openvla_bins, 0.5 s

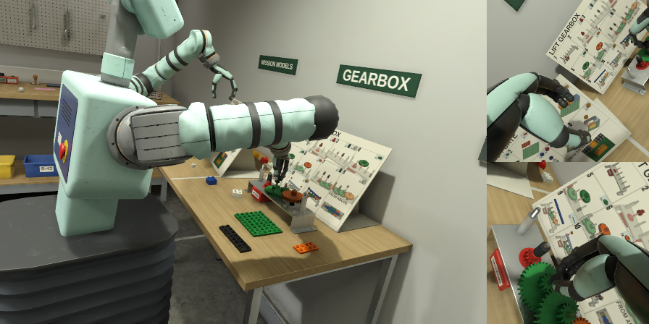R 116 51 1089, -14 94 30, 55 -18 82, 8, tips 13 28 104, 20 49 105, 5 48 105. L -75 -241 1198, -13 95 30, -96 -4 -27, 46, tips 13 -10 105, 20 -68 105, 6 -69 105. Base. Camera 466, 13 -94 -30

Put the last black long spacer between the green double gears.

127 137 131 128 128 128 0 128 128 128 128 128 128 128 128 128 128 128 128 128 128 128 146 128 128 128 128 128 128 128 128 128 128 128 128
